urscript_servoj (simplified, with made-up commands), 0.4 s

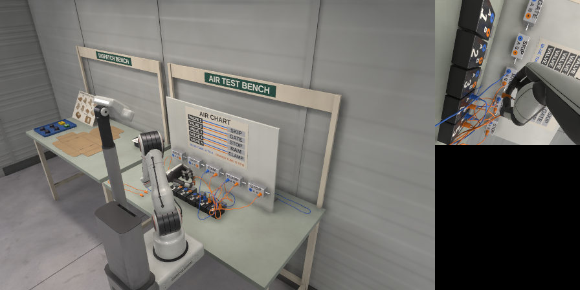R joints -63 20 130 -116 87 49, 481 233 1010, 52 -78 -34, 84 54 4, 0, tips 25 51 154, 26 79 156, 10 64 88, -15 61 79, -31 60 72. Torso joints 547. Base. Camera -588 -865 2063, 67 58 -46, 64 -77 -2
servoj([-1.1022, 0.3562, 2.2722, -2.0239, 1.5193, 0.8488])
rq_move(255)
set_thumb([0.025, 0.051, 0.154])
set_index([0.026, 0.079, 0.156])
set_middle([0.010, 0.064, 0.088])
set_ring([-0.015, 0.061, 0.079])
set_little([-0.031, 0.060, 0.072])
set_torso([0.547])
set_base([0.000, 0.000, 0.0000])

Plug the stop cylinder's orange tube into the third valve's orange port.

servoj([-1.0866, 0.4116, 2.2618, -2.0818, 1.5064, 0.9558])
rq_move(254)
set_thumb([0.029, 0.070, 0.144])
set_index([0.029, 0.062, 0.146])
set_ring([-0.015, 0.061, 0.078])
set_little([-0.031, 0.060, 0.071])
set_base([0.000, 0.000, -0.0001])
